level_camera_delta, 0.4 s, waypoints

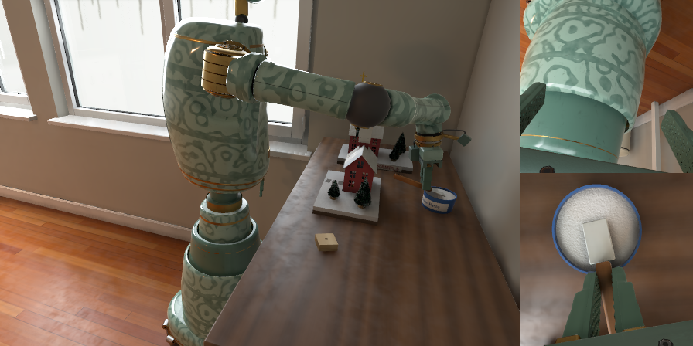R 475 413 846, 15 99 -3, -19 0 -98, 13. L -46 696 1309, -6 82 -57, 100 1 -9, 110. Base. Camera 1323, 1 41 91, 100 -1 0

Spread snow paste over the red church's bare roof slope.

R487445487500500500488 L500500500 B500500500
